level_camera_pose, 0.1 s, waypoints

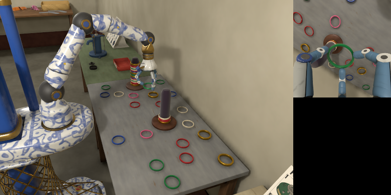R 24 595 1114, 5 99 -13, -40 14 91, 63, tips 0 -47 149, 31 20 134, -29 17 132. Base. Camera 837, 1 52 85, 100 -2 0
R506649529505599487460514591063t500500500i500500500m500500500 B500500500

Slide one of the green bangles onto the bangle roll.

R526644523507598484460517590048t500508499i496495498m502500499 B500500501
